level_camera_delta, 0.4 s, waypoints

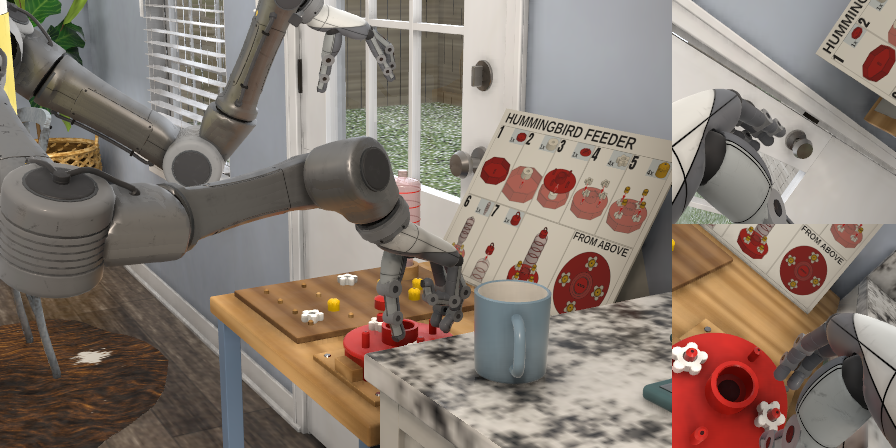R 99 429 1173, 0 100 0, 86 0 51, 50, tips 13 17 134, 26 83 135, 7 83 136, -11 43 68. L 33 196 1785, 12 95 30, -97 18 -18, 104, tips 9 10 133, 25 -112 135, 6 -113 135, -11 -113 131. Base. Camera 508, 0 25 97, 100 1 0

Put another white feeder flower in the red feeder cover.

R464487658500456500499t500501500i500500500m500500500r500500502 L500500501
